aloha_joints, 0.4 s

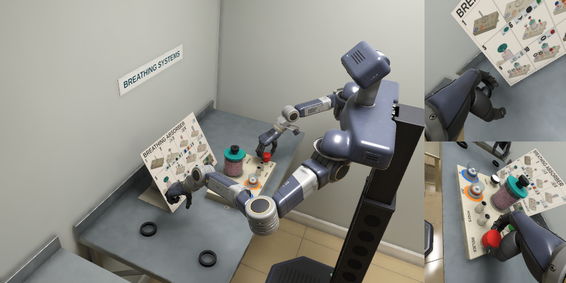R joints 78 73 -110 115 72 -43 -10, 395 -185 918, 1 0 -100, 65 76 0, 37, tips 15 20 124, 24 72 125, 6 73 125, -10 42 56, -22 42 51. L joints 59 76 -97 80 59 -48 31, 596 320 928, 0 0 -100, -100 0 0, 53, tips 15 -12 124, 23 -80 125, 6 -81 126, -10 -40 66, -21 -39 60. Torso joints 629. Base. Camera 51 1197 1928, 35 -75 -56, -90 -44 3
[1.022, 1.327, -1.689, 1.392, 1.032, -0.834, 0.541, 0.55, 0.015, -0.012, 0.124, 0.023, -0.080, 0.125, 0.006, -0.081, 0.126, -0.010, -0.040, 0.066, -0.021, -0.039, 0.060, 1.355, 1.279, -1.921, 2.012, 1.253, -0.750, -0.171, 0.39, 0.015, 0.020, 0.124, 0.024, 0.072, 0.125, 0.006, 0.073, 0.125, -0.010, 0.042, 0.056, -0.022, 0.042, 0.051, 0.629, 0.000, 0.000, 0.000]

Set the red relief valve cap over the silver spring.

[1.022, 1.327, -1.689, 1.391, 1.032, -0.834, 0.541, 0.55, 0.015, -0.012, 0.124, 0.023, -0.081, 0.125, 0.006, -0.082, 0.126, -0.010, -0.040, 0.065, -0.021, -0.039, 0.060, 1.359, 1.264, -1.940, 2.010, 1.212, -0.738, -0.164, 0.23, 0.017, 0.038, 0.120, 0.023, 0.063, 0.123, 0.006, 0.063, 0.122, -0.010, 0.042, 0.056, -0.022, 0.042, 0.051, 0.629, 0.000, 0.000, 0.000]
